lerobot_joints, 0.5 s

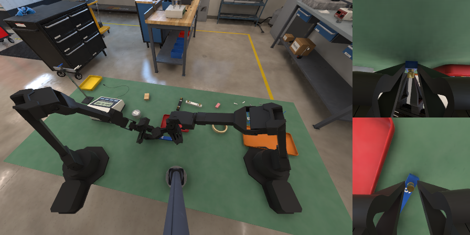R joints 73 35 75 0 71 -38, 207 7 881, 0 -2 -100, -94 -35 1, 21. L joints 45 16 139 106 44 -150, 224 113 866, -13 -82 -56, 99 -16 1, 19. Head 0 55. Camera -88 0 1508, 57 0 -82, 0 -100 0
{"right_j1.pos": 73.0, "right_j2.pos": 35.2, "right_j3.pos": 75.1, "right_j4.pos": -0.2, "right_j5.pos": 70.7, "right_j6.pos": -37.6, "right_grip.pos": 31, "left_j1.pos": 45.0, "left_j2.pos": 15.6, "left_j3.pos": 138.6, "left_j4.pos": 106.1, "left_j5.pos": 44.2, "left_j6.pos": -150.1, "left_grip.pos": 29, "pan.pos": 0.0, "tilt.pos": 55.0}

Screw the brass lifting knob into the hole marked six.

{"right_j1.pos": 73.0, "right_j2.pos": 35.2, "right_j3.pos": 75.1, "right_j4.pos": 0.0, "right_j5.pos": 70.4, "right_j6.pos": -101.9, "right_grip.pos": 31, "left_j1.pos": 45.0, "left_j2.pos": 15.6, "left_j3.pos": 138.6, "left_j4.pos": 106.1, "left_j5.pos": 44.2, "left_j6.pos": -150.1, "left_grip.pos": 22, "pan.pos": 0.0, "tilt.pos": 55.0}
